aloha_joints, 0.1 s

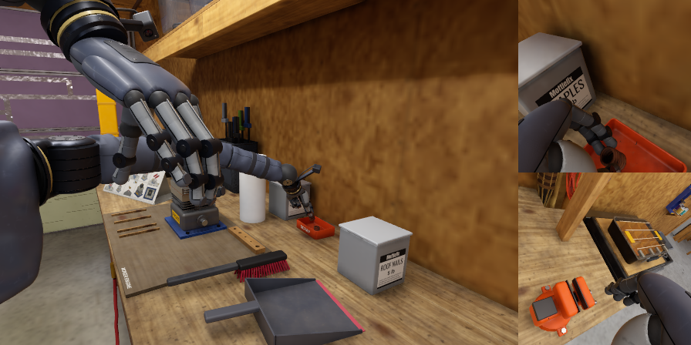R joints 126 8 -83 97 -90 97 -90, 435 73 405, 0 0 -100, 100 0 0, 96, tips 15 -12 123, 21 106 124, 4 106 125, -13 107 122, -28 104 102. L joints 87 80 -118 40 74 -40 99, 401 893 78, 40 14 -91, 34 -94 0, 15, tips 15 -32 124, 24 -62 125, 6 -63 125, -10 -42 56, -22 -42 51. Torso joints 721. Base. Camera 639 -158 482, -38 90 -23, 92 39 1
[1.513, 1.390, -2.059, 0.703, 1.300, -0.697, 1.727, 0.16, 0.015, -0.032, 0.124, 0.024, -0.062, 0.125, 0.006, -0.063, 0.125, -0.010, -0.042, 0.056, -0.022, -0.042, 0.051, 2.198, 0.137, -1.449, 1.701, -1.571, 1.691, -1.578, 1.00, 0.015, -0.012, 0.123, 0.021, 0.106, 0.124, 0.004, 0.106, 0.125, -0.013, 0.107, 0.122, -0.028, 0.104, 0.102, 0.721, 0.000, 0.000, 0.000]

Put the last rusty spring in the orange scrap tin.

[1.486, 1.378, -2.062, 0.690, 1.315, -0.680, 1.736, 0.01, 0.016, -0.042, 0.121, 0.023, -0.055, 0.123, 0.006, -0.058, 0.123, -0.010, -0.042, 0.057, -0.022, -0.042, 0.051, 2.198, 0.136, -1.449, 1.700, -1.571, 1.691, -1.578, 1.00, 0.015, -0.012, 0.123, 0.021, 0.106, 0.124, 0.004, 0.106, 0.125, -0.013, 0.107, 0.122, -0.028, 0.104, 0.102, 0.721, 0.000, 0.000, 0.000]
